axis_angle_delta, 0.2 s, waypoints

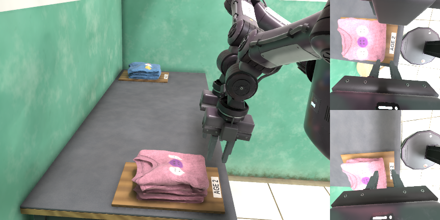R 388 -66 923, 14 1 -99, -99 0 -14, 37. L 389 55 923, 14 -15 -98, -99 0 -14, 27. Base. Camera 497 763 1317, 4 -93 -37, -100 -5 3

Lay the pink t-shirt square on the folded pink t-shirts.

right position: -0.2 -0.7 1.9; rotation: 0.11 -0.99 0.01 2.0; gripper: 6.5
left position: -0.3 0.6 1.9; rotation: 0.37 -0.93 0.01 2.2; gripper: 6.1
base: 0.0 0.0 0.0
